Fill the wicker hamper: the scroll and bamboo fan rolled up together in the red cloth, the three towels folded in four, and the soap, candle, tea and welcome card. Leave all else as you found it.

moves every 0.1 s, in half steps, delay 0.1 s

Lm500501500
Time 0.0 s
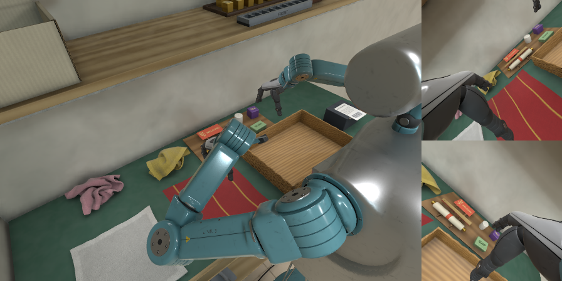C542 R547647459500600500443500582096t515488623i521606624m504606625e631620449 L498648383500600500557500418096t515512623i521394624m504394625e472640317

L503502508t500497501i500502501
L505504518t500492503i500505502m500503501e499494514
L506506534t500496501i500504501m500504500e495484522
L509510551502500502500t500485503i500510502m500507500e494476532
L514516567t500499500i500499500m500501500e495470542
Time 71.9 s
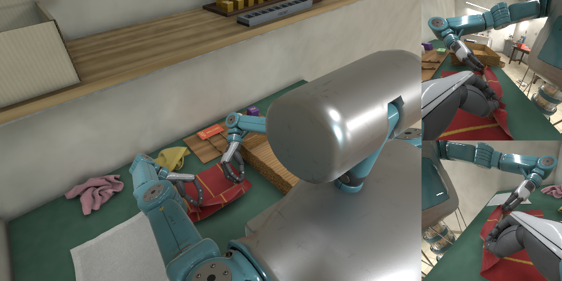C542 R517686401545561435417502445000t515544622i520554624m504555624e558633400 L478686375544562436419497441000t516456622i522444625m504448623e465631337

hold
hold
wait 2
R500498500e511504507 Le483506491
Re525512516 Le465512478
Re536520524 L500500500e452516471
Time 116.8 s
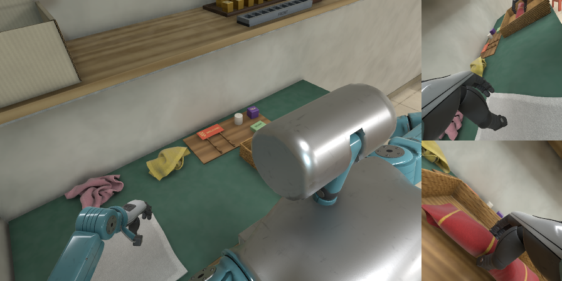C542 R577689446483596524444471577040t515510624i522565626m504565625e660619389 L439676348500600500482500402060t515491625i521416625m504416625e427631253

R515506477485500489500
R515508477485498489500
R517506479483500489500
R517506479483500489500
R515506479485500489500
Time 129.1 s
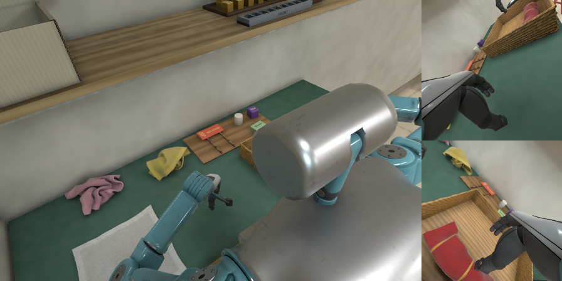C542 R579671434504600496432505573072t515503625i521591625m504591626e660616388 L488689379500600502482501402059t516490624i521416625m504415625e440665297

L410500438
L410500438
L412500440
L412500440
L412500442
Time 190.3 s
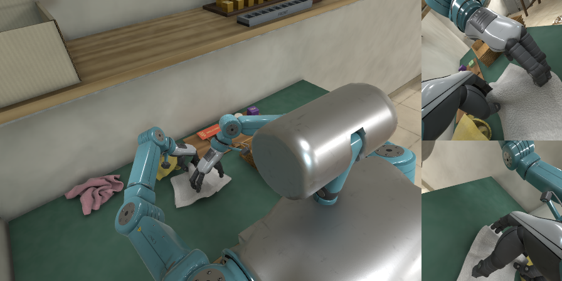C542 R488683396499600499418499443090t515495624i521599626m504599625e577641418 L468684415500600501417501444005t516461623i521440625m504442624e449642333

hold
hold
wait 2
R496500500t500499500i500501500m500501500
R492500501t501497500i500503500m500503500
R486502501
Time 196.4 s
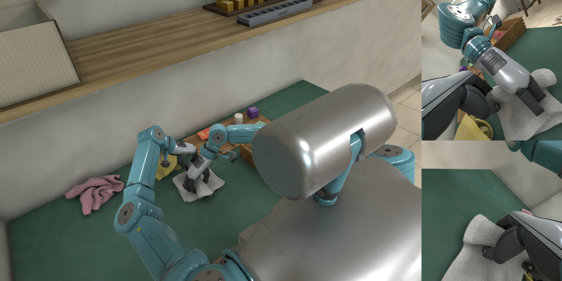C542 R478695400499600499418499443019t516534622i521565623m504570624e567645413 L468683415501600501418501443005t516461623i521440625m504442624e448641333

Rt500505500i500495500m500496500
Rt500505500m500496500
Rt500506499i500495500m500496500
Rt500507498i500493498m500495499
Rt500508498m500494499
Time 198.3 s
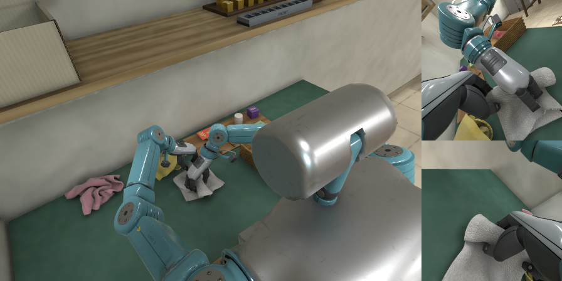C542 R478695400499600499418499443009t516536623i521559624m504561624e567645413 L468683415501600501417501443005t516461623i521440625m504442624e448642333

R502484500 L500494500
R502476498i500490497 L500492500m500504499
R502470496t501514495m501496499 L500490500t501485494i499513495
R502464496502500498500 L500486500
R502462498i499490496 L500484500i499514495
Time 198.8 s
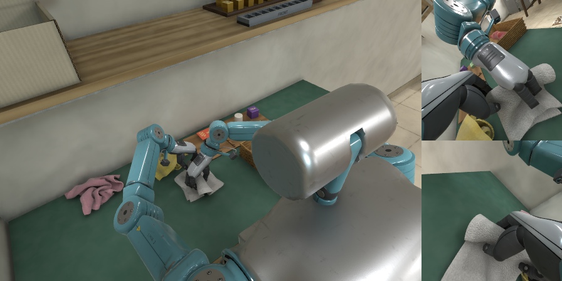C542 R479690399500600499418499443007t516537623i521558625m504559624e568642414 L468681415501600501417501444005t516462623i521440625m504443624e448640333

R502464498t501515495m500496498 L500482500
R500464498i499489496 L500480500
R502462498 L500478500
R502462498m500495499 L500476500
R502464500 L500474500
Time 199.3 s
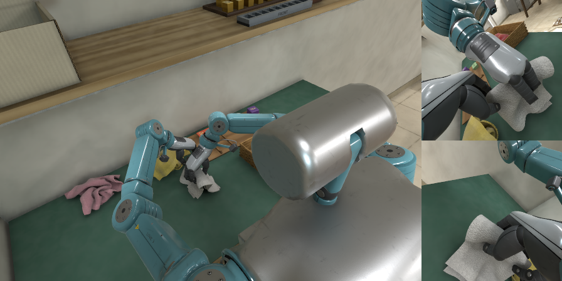C542 R479680399500600500418500443007t516537623i520559625m504559624e568638416 L468676415501600501417501443005t516462623i520440625m504443624e448638334

R502464500 L500470500
R500464500t501515494 L500468500
R500468500i500488496e500478504 L500470500e494480500
R500474498e500480504 L500474500
R500480500 L500480500
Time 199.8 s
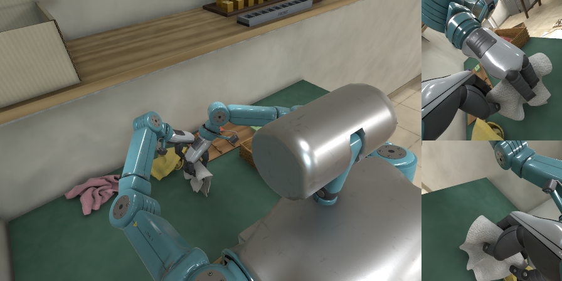C542 R479671399500600500418500443006t516537623i521558625m504559625e568633417 L468668415500600501418501443005t516462623i520440625m504443624e447634334

R500486500t501516495m500495498 L500488500
Rt501516494 L500494500
hold
Rt501517494
Rm501494498
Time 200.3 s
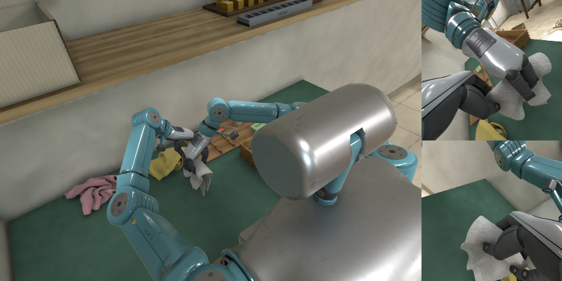C542 R479668399500600500418500443006t516537623i521558625m504559625e567632417 L468666415501600501417501444005t516462623i520440625m504443624e446633335

hold
Ri499487496
hold
Ri499487495
Rm500494497
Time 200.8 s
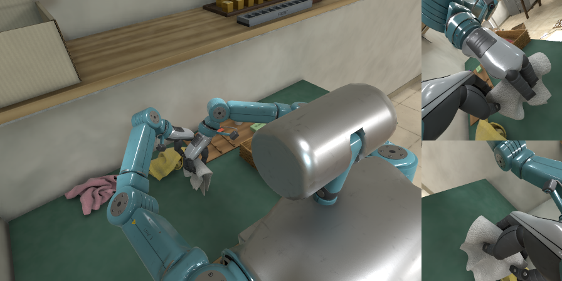C542 R479668399500600500418500443006t516537624i521558625m505558625e567632417 L468666415501600501417501444005t516462623i520440625m504443624e446633335

Rt501518493i500487495
hold
R500498500
hold
hold
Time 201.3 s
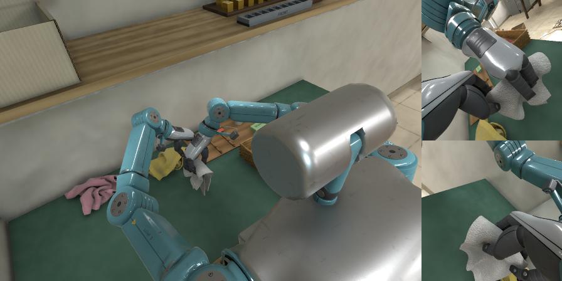C542 R479668399500600500418500443006t517537624i522558625m504558625e567632417 L468666415501600501417501444005t516462623i520440625m504443624e446633335

hold
Lt500494498i500506498m500497500
Lt499511501i501491500m500486501
Lt499522501i501482500m500480501
Lt500524501i500481500m500481501
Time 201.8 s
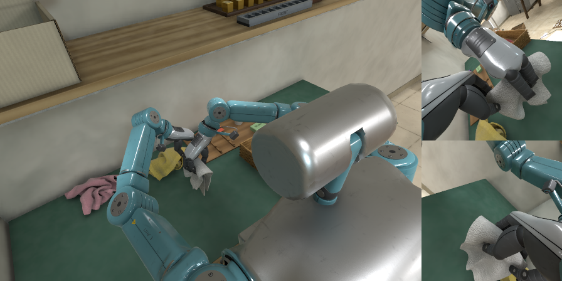C542 R479668399500600500418500443006t517537624i522558625m504558625e567632417 L468666415501600501417501444009t515463623i521439625m504439625e446633335

Lm500489500
Lt500507500i500495500m500496500
hold
hold
Li500501500
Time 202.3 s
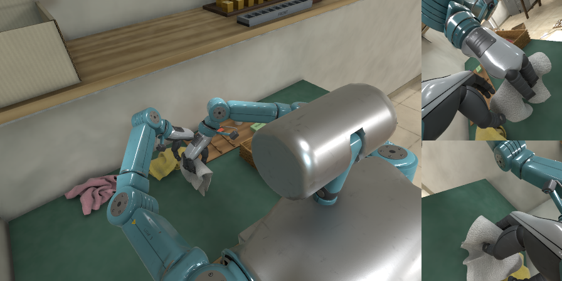C542 R479668399500600500418500443006t517537624i522558625m504558625e567632417 L468666415501600501417501444051t515486624i521420626m504421625e446633335

hold
hold
hold
hold
L493492511t500501500i500498500m500498500
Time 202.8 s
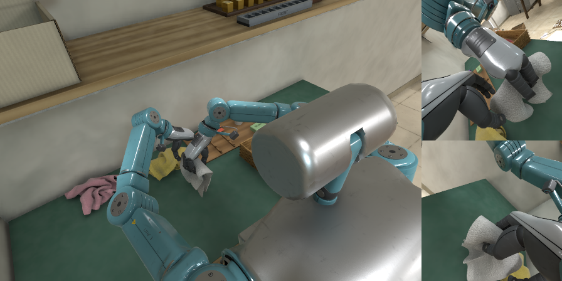C542 R479668399500600500418500443006t517537624i522558625m504558625e567632417 L468666415501600501417501444050t515486624i521421626m504421625e446633335

L481486523t500502500i500497500m500497500
L470478534t500504500i500495500m500495500
L460476533500498500500t500502500i500498500m500498500
L457482511500494500500t500503500i500498500m500498500
L453492483500490500500
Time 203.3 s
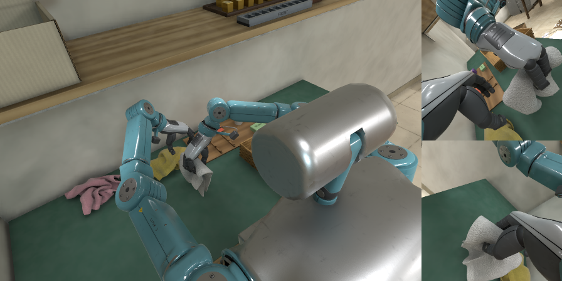C542 R479668399500600500418500443006t517537624i522558625m504558625e567632417 L461661421501600501418501443057t515489624i521417626m504417625e453624341

L439498456500480502500
L430500438500472502500
L429502430500468500500
L433502430498470500500e436520412
L443506432498472500500
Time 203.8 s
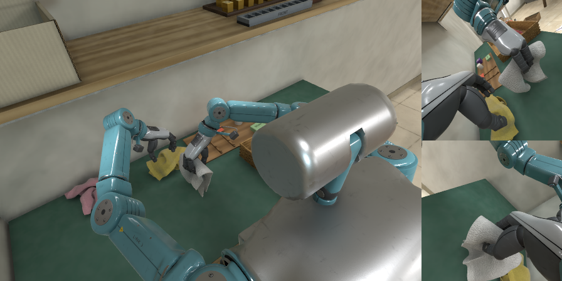C542 R479668399500600500418500443006t517537624i522558625m504558625e567632417 L445661407500600501432501426059t515491624i521416626m504416625e435631322

L455512429500476500500
L467522424500478500500
R500500500 L473526420500478500500
L481528425500480498500
L490526435500484498500
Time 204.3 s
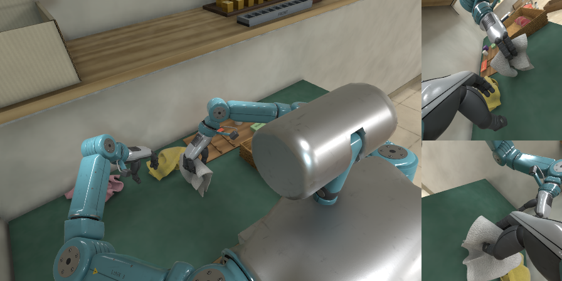C542 R479668399500600500418500443006t517537624i522558625m504558625e567632417 L435666387499600501450500413059t515491624i521416626m504416625e426638297

L495522452498490500500
L498514468498494500500
L499506484
hold
L500500500500500500500
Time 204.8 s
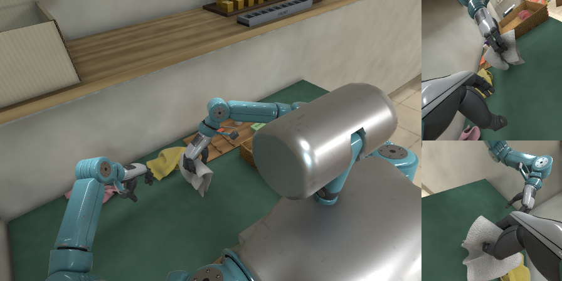C542 R479668399500600500418500443006t517537624i522558625m504558625e567632417 L434669378500600500457500410059t515491624i521416626m504416625e425639288

hold
R502498500
R506492502
R510484505
R519474509
R527466510
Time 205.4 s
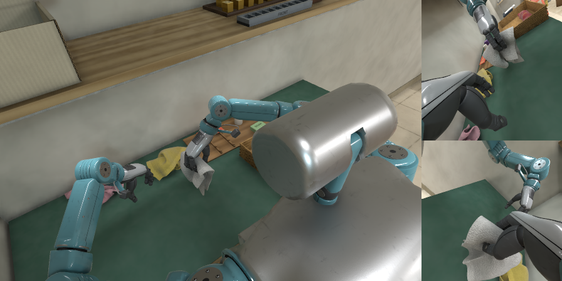C542 R481666399500600500418500443006t517537624i522558625m504558625e568631417 L434670378500600500457500410059t515491624i521416626m504416625e425639288

R537460514
R543456517
R547462519
R549472521
R552480523
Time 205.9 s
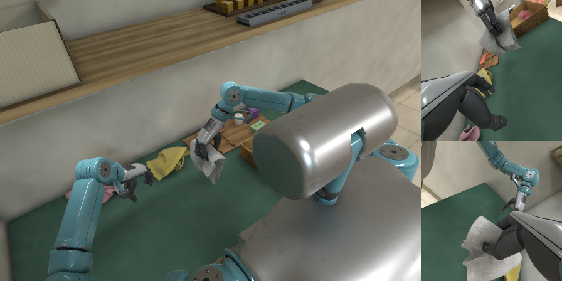C542 R493655404500600500418500443006t517537624i522558625m504558625e579627421 L434669378500600500457500410059t515491624i521416626m504416625e425639288

R556484524498498500500
R560486526
R562486526498498502500e559494506
R562488526
R562490528
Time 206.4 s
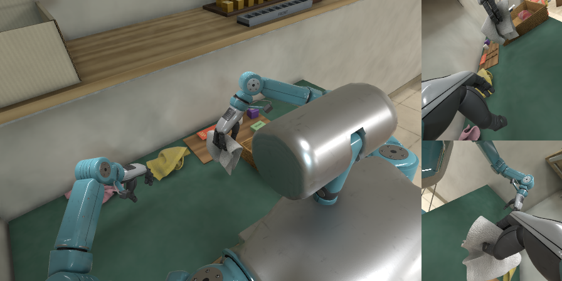C542 R508651411499600499418498442006t517537624i522558625m504558625e594626423 L434669378500600500457500410059t515491624i521416626m504416625e425639288

R562492530498498500500
R562492530498498502500
R560496532
R560500532498500502500 L500500500
R564502536
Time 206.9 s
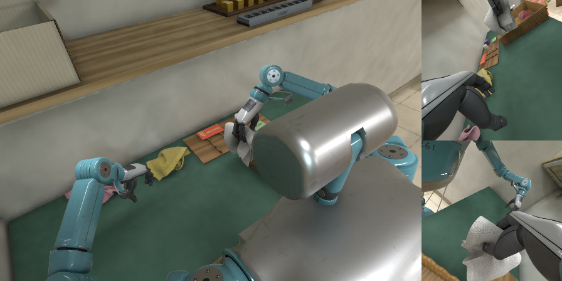C542 R525650420497600498419496442006t517537624i522558625m504558625e609627422 L434670378500600500457500410059t515491624i521416626m504416625e425639288

R569504540e555496488
R569506540498500502500e553494486
R563510538
R548514529498500502500
R533518520
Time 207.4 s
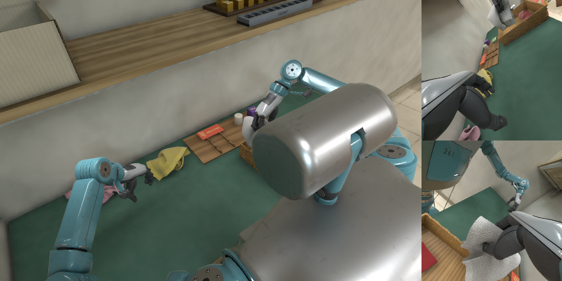C542 R541652429495600496419494442006t517537624i522558625m504558625e622627419 L434669378500600500457500410059t515491624i521416626m504416625e425639288

R521532515498500502500
R512546507
R506554504498500502500
R504554502498500502500
R502546502498500502500
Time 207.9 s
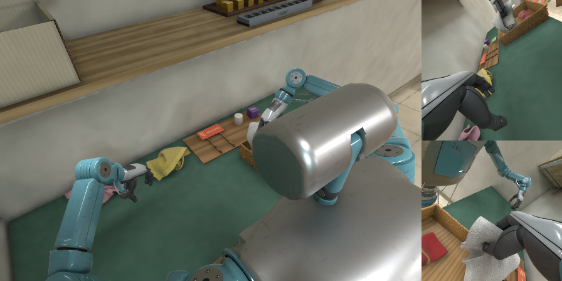C542 R544662431493600495419491442006t517537624i522558625m504558625e625630417 L434670378500600500457500410059t515491624i521416626m504416625e425639288

R500532502
R500516500500500502500
hold
hold
hold
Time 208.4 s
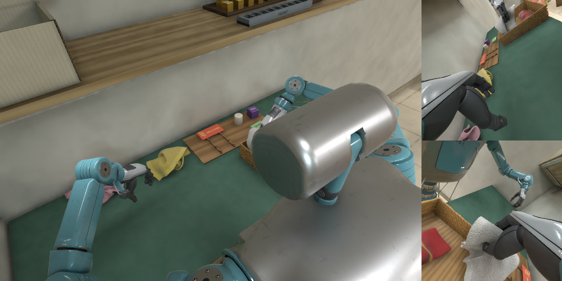C542 R544668431492599494419490442006t517537624i522558625m504558625e626633416 L434670378500600500457500410059t515491624i521416626m504416625e425639288

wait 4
R502502502502500502500
R502506502506500506500
R506510502511498511500
R508512503513498515500
R512514507511500515500
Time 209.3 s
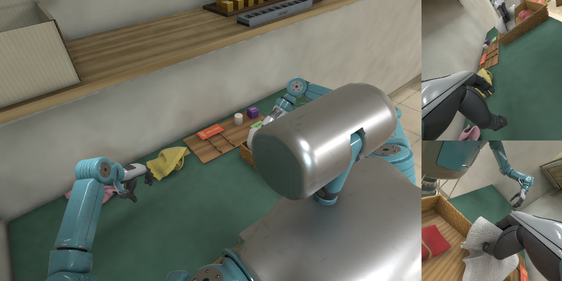C542 R545670432486599500420489441006t517537624i522558625m504558625e630633414 L434670378500600500457500410059t515491624i521416626m504416625e425639288

R515518511509500515500
R519518513503500512500
R521516513499498510500
R523516517497498508500
R523518519495498508500
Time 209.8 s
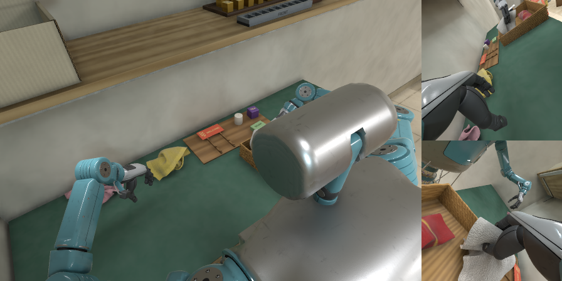C542 R549674435475597503422482440006t517537623i522558625m504558625e636634410 L434670378500600500457500410059t515491624i521416626m504416625e425639288

R525516518495498508500
R525516518495498508500e504500498
R525516516492498507500
R525518516492498507500
R523520517492498505500
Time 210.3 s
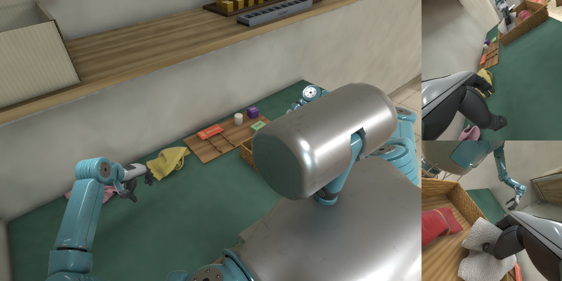C542 R555678440468595497425473440006t517538623i522558626m504558625e637635409 L434670378500600500457500410059t515491624i521416626m504416625e425639288

R521520517492500505500
R521520515490500505500
R523522515488498503500
R521520517488498501500
R521520517490498501500
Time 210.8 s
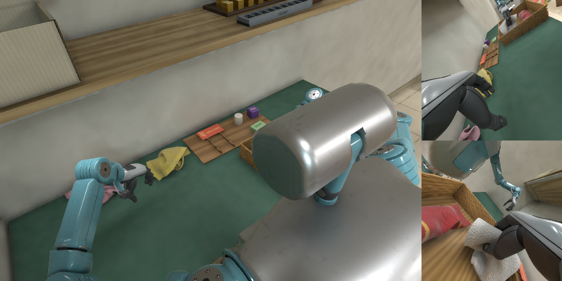C542 R561684444465593488427464442006t517538623i522558626m504558625e633639410 L434670378500600500457500410059t515491624i521416626m504416625e425639288

R521522517488500501500
R519522515486500501500
R517520515488500499500
R515516511490500499500
R511512507492500499500
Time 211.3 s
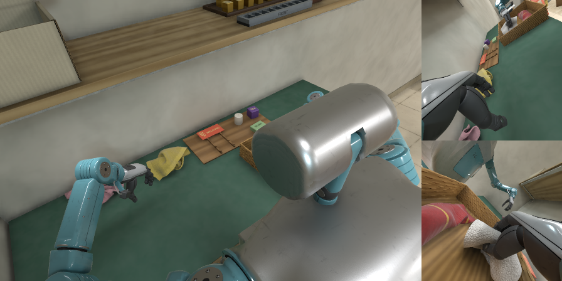C542 R566689448464591478427458446006t517538623i522558626m504558625e627642412 L434670378500600500457500410059t515491624i521416626m504416625e425639288

R506508506494500498500
hold
hold
hold
hold
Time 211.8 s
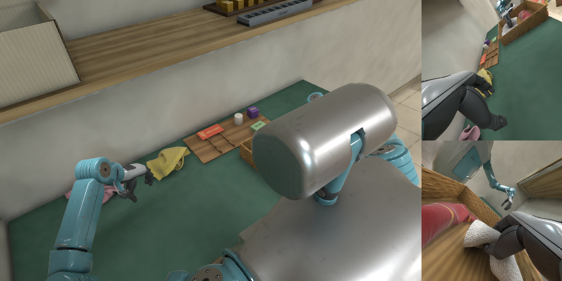C542 R567690448465590475427457448006t516538623i522558626m504558625e625643413 L434670378500600500457500410059t515491624i521416626m504416625e425639288

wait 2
R502500500
Rt501517494i498487495
Rt500512496i498490496m500495498
R500500502t499502499i499498498m500500499
R502498502t499493501i500505500m500506500
R502498502502500498500t499495501i500503500m500503500
Rt499490500i500508500m500508500
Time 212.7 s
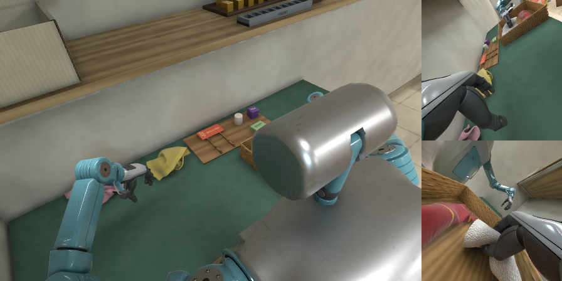C542 R568690449465590475426457448015t515532624i521562625m504562625e625643413 L434670378500600500457500410059t515491624i521416626m504416625e425639288

R500498500502500498500t500494500i500504500m500503500
R500498500t500490500i500507500m500507500
R502498502t500497500i500502500m500502500
R502498502500500498500t500494500i500506500m500507500
Rt500499500i500502500m500503500
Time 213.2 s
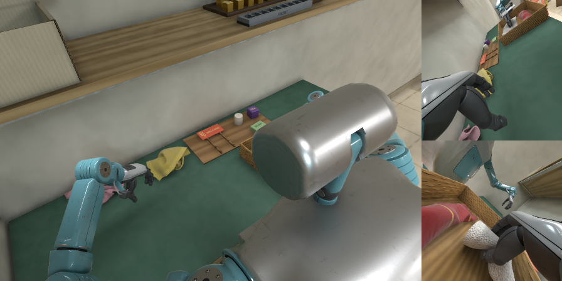C542 R568690449466591476426459447031t515523624i521569625m504569625e625642413 L434670378500600500457500410059t515491624i521416626m504416625e425639288

Rt500494500i500507500m500507500
R502500500502500500500t500492500i500508500m500508500
hold
hold
hold
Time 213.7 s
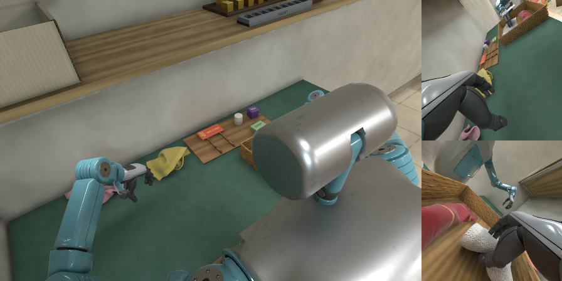C542 R569690449467591477426459447050t515514624i521579625m504579625e626642413 L434670378500600500457500410059t515491624i521416626m504416625e425639288

hold
R502500502500500498500t500499500i500502500m500501500
R508498505t500498500m500502500
R515496511502500496500t500496500i500504500m500504500
R521496515504500494500t500498500i500502500m500502500
R525494516505500492500t500495500i500505500m500505500
R527490518507500491500
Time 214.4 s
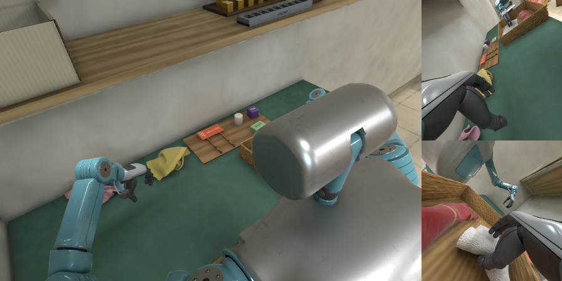C542 R572689452470593478424463446056t515511624i521582625m504583625e625640414 L434670378500600500457500410059t515491624i521416626m504416625e425639288

R527486518509500489500
R527484518509502485500
R527478516511508483500
R525472514511512483500
R519470509511514483500e535468490
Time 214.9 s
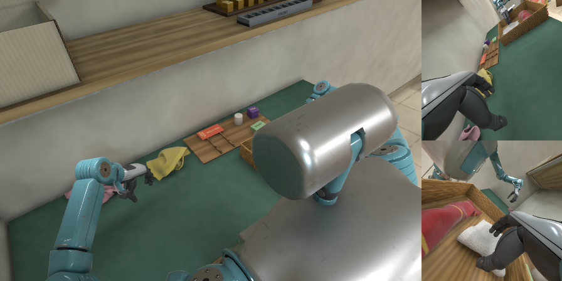C542 R579685456480597486420476446063t515508624i521586625m504586625e628637414 L434670378500600500457500410059t515491624i521416626m504416625e425639288

R510470503509514483500
R504468498507516486500
R500466496507518488500
R497464492505520490500
R493464490503522490500
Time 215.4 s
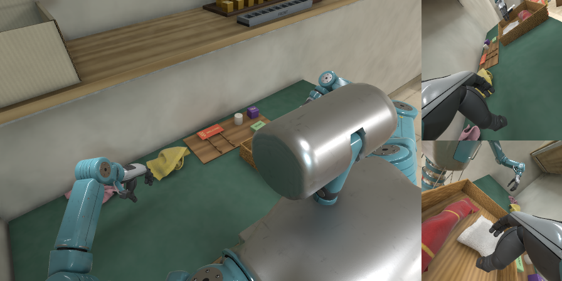C542 R582677457493600496410492457063t515508624i521586625m504586625e637630410 L434670378500600500457500410059t515491624i521416626m504416625e425639288

R491468489503520492500
R491472489504518494500
R491478491502514496500
R491484493500510498500
R496492496
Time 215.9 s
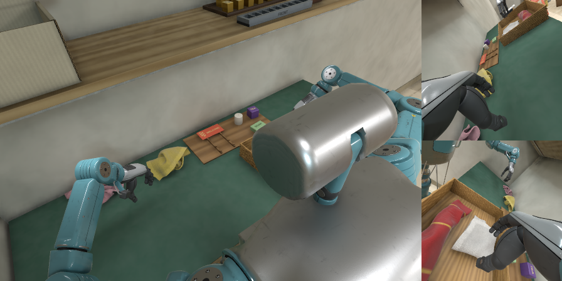C542 R580669455500600500404500473063t515508624i521586625m504586625e643625407 L434670378500600500457500410059t515491624i521416626m504416625e425639288

hold
hold
R494500496500504500500
R487498491500508500500
R479498483500514500500
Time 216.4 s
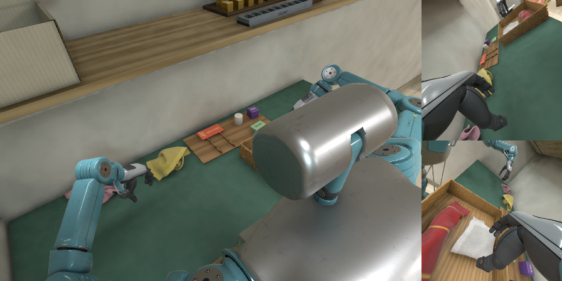C542 R579668454500600500403500477063t515508624i521586625m504586625e644625406 L434670378500600500457500410059t515491624i521416626m504416625e425639288

R471498480500520502500t501500500i500499500m500499500
R462498476500526502500
R458496473500530502500t500502500m500500501
R456496471500532502500t500501500m500499500
R456498471500532502500t500501500
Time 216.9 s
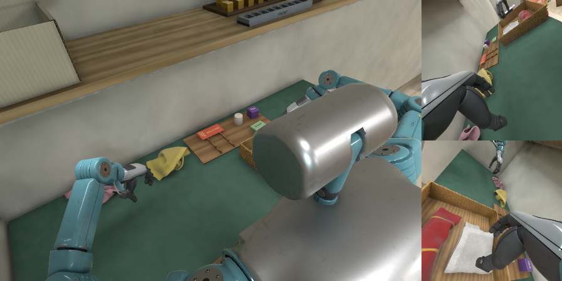C542 R570667448499600500400499498062t515508624i521585625m504586625e647623403 L434670378500600500457500410059t515491624i521416626m504416625e425639288

R456500471500530502500
R458500471500530504500
R458500471500532504500
R458500473500532504500i500499500
R458498473500530504500
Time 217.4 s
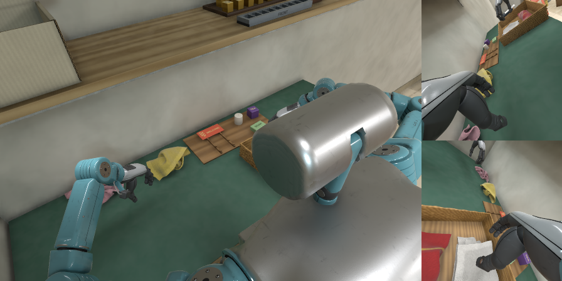C542 R560667441498600501403498524061t515509624i521585625m504585625e648623403 L434670378500600500457500410059t515491624i521416626m504416625e425639288

R458498473500530504500
R460500473500532504500
R460502473502532504500
R460504475502530504500e471512522
R460504475502530504500
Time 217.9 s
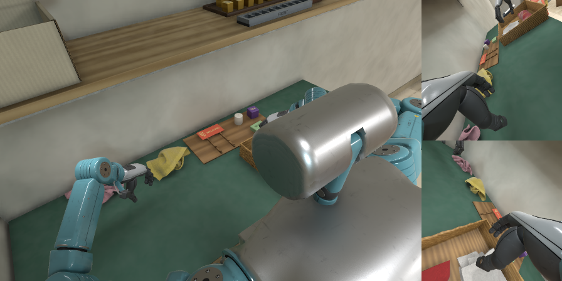C542 R548667433495600504415494552061t515509624i521584625m504585625e642626407 L434670378500600500457500410059t515491624i521416626m504416625e425639288

R462504474502532504500
R462506474504532504500
R462508476504532504500
R462510476504530504500
R462512474506530504500
